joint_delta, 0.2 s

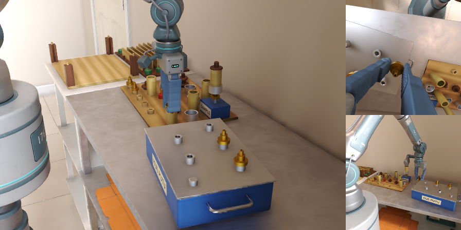R joints 12 30 108 1 41 -23, 541 -103 161, 1 1 -100, -18 98 1, 30. Torso joints 209. Base. Camera 456 -1042 572, 9 90 -43, 99 -10 -1

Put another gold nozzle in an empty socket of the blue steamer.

R565533441491525442471 B500500500
